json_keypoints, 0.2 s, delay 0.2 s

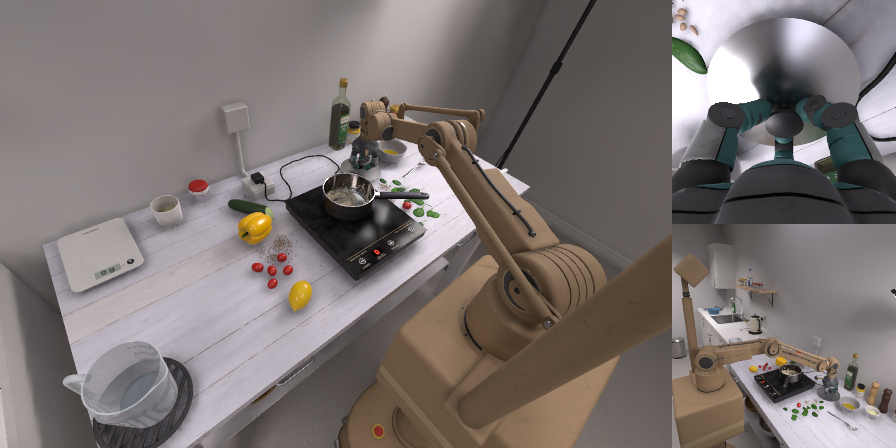R 750 -290 38, 2 0 -100, 95 32 2, 30, tips 0 -25 119, 22 13 120, -22 13 119. Camera 56 505 755, 49 -49 -72, -63 -77 9
{"arm": {"points": [747.3, -289.8, 157.6, 726.7, -298.1, 37.1, 773.8, -282.0, 38.2], "thumb": [0.0, -24.8, 119.0], "index": [22.0, 12.7, 119.5], "middle": [-22.2, 12.8, 119.4]}}

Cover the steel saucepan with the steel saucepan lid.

{"arm": {"points": [739.2, -284.2, 203.7, 726.6, -289.9, 83.4, 757.8, -279.1, 84.1], "thumb": [0.0, -16.8, 115.0], "index": [11.0, 5.7, 112.5], "middle": [-11.2, 6.2, 112.3]}}
